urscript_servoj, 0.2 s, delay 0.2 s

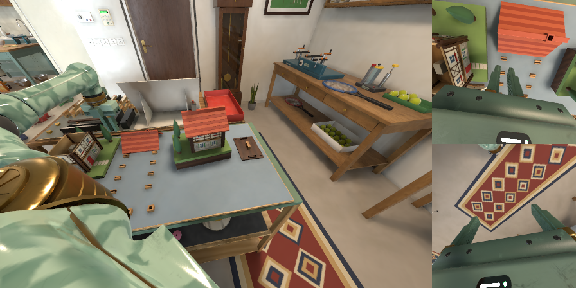R joints 50 134 -50 131 -90 84 -129, 230 -489 244, 1 -1 -100, 95 33 0, 110. L joints 106 105 -94 74 125 -114 -131, 252 723 169, 0 0 -100, 67 -74 0, 16. Torso joints 314. Base. Head 39 42. Camera 140 54 537, 57 47 -67, 63 -77 0
servoj([0.8806, 2.3308, -0.8774, 2.2863, -1.5722, 1.4712, -2.2451]) # right
rq_move(0) # right
servoj([1.8511, 1.8275, -1.6417, 1.2908, 2.1781, -1.9924, -2.2821]) # left
rq_move(218) # left
set_torso([0.314])
set_base([0.000, 0.000, 0.0000])
set_head([0.6863, 0.7321])

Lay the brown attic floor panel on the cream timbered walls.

servoj([0.8715, 2.3143, -0.8974, 2.2523, -1.5745, 1.4642, -2.2688]) # right
servoj([1.8456, 1.8372, -1.6224, 1.3384, 2.1785, -2.0117, -2.2350]) # left
set_base([0.041, -0.050, -0.0735])
